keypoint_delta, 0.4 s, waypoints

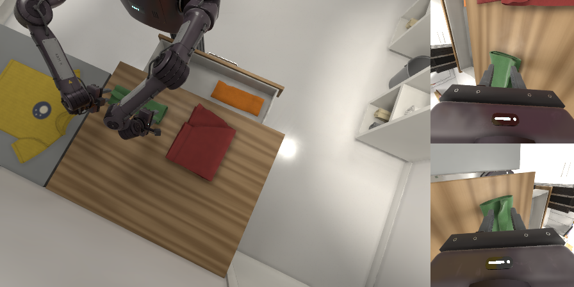R -495 1093 443, 24 83 51, 34 -56 75, 37. L -272 1093 340, 24 83 51, -35 56 -75, 36. Base. Camera 2011, 0 98 19, 100 0 0

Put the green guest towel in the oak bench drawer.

R499474497491508479494517484 L499475496490507482492515487 B500500500
